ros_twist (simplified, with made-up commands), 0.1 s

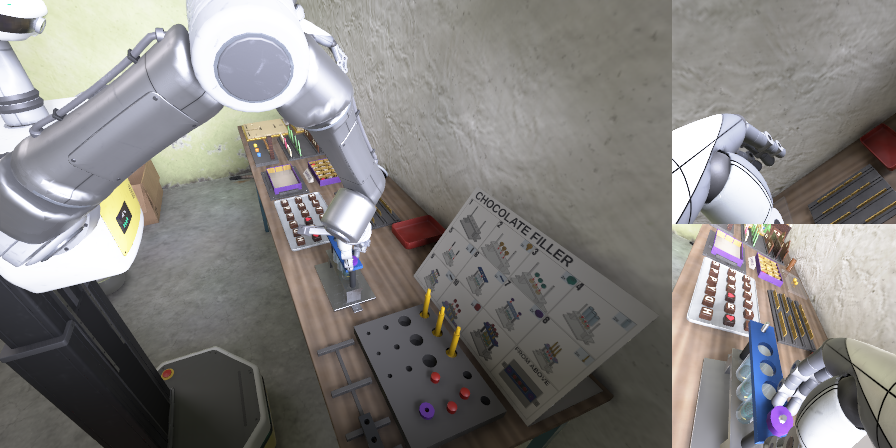R 577 -156 155, 1 0 -100, 52 85 1, 29, tips 15 29 134, 26 74 136, 7 75 136, -11 43 71. L 657 251 472, 0 0 -100, -100 0 0, 104, tips 9 10 133, 25 -112 135, 6 -113 135, -11 -113 131. Base. Camera 370 -698 697, 24 76 -60, 94 -33 -4

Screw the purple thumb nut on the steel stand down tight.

right_twist: {linear: {x: 0.005, y: 0.002, z: -0.006}, angular: {x: 0.00, y: 0.00, z: 0.00}}
right_gripper: {position: 0.027}
right_thumb: {thumb_x: 0.000, thumb_y: 0.000, thumb_z: 0.000}
right_index: {index_x: 0.000, index_y: 0.000, index_z: 0.000}
right_middle: {middle_x: 0.000, middle_y: 0.000, middle_z: 0.000}
right_ring: {ring_x: 0.000, ring_y: 0.000, ring_z: 0.000}
left_twist: {linear: {x: 0.000, y: 0.000, z: 0.000}, angular: {x: 0.00, y: 0.00, z: 0.00}}
left_gripper: {position: 0.104}
left_thumb: {thumb_x: 0.000, thumb_y: 0.000, thumb_z: 0.000}
left_index: {index_x: 0.000, index_y: 0.000, index_z: 0.000}
left_middle: {middle_x: 0.000, middle_y: 0.000, middle_z: 0.000}
left_ring: {ring_x: 0.000, ring_y: 0.000, ring_z: 0.000}
cmd_vel: {linear: {x: 0.000, y: 0.000}, angular: {z: 0.00}}
